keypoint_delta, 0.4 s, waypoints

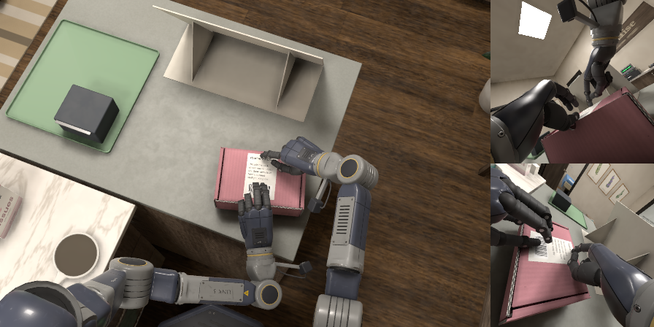R 106 1136 398, -17 98 12, -79 -21 58, 0, tips 33 78 94, 28 109 122, 5 40 64, -10 37 59, -22 38 55. L 38 1113 326, -9 43 90, 4 90 -43, 9, tips 15 -37 124, 24 -61 126, 6 -61 125, -10 -40 66, -21 -40 59. Base. Camera 2096, 0 94 34, 100 0 0

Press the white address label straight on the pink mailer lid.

R500509502508502494508503494t500500500i496484504m500500500r500500500l500500500 L508503501499518490498485507t500518502i500500500m500501500r500500500l500500500 B500500500
